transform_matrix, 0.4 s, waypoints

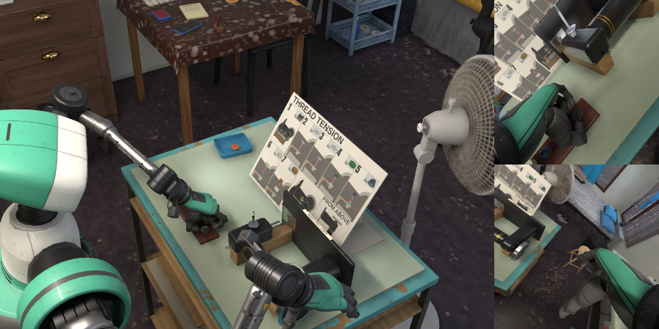R 407 -436 350, 0 0 -100, 100 0 0, 96, tips 15 -12 123, 21 106 124, 4 106 125, -13 107 122, -28 104 102. L 465 124 22, 0 -1 -100, -94 33 0, 21, tips 16 -22 106, 17 -72 108, 6 -44 74, -10 -40 66, -22 -39 59. Base. Camera -6 -906 1222, 38 66 -65, 87 -50 0
right matrix: 0.000 1.000 0.000 0.407 1.000 0.000 0.000 -0.436 0.000 0.000 -1.000 0.350; gripper: 0.096; thumb: 0.015 -0.012 0.123; index: 0.021 0.106 0.124; middle: 0.004 0.106 0.125; ring: -0.013 0.107 0.122; little: -0.028 0.104 0.102
left matrix: -0.332 -0.943 -0.002 0.465 -0.943 0.332 -0.005 0.124 0.006 0.000 -1.000 0.022; gripper: 0.021; thumb: 0.016 -0.022 0.106; index: 0.017 -0.072 0.108; middle: 0.006 -0.044 0.074; ring: -0.010 -0.040 0.066; little: -0.022 -0.039 0.059
base: 0.000 0.000 0.000

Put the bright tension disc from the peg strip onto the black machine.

left matrix: -0.318 -0.948 0.000 0.465 -0.948 0.318 -0.007 0.124 0.007 -0.002 -1.000 0.022; gripper: 0.003; thumb: 0.017 -0.034 0.106; index: 0.018 -0.059 0.108; middle: 0.006 -0.044 0.073; little: -0.021 -0.039 0.059
base: 0.000 -0.001 0.000
